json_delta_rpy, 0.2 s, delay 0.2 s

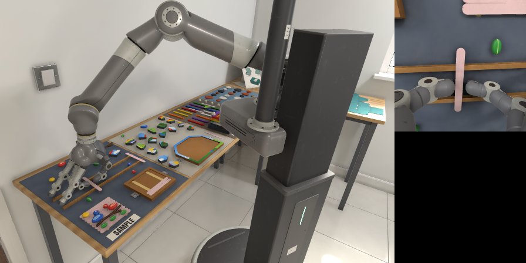R 264 617 813, -2 6 -100, -42 90 6, 15, tips 0 -20 158, 30 122 160, 0 18 160, -30 124 157. Base. Camera -552 644 1414, 78 -43 -45, -46 -88 4

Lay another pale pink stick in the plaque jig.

{"arm": {"grip": 0.02, "thumb": {"thumb_x": 0.0, "thumb_y": 1.5, "thumb_z": 0.0}, "middle": {"middle_x": 0.0, "middle_y": -3.2, "middle_z": 0.0}}}
